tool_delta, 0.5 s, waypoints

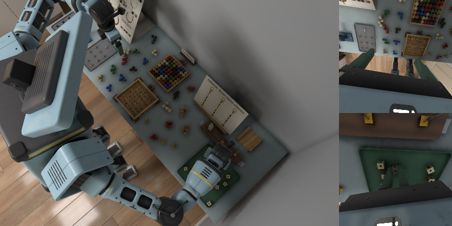R 171 1288 198, 0 100 -1, 84 0 -55, 15. L -277 1018 685, 0 100 0, 58 0 -82, 110. Base. Camera 1310, -3 94 33, 100 3 0

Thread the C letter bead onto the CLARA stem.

R506495466500500500485 L500500500 B500500500
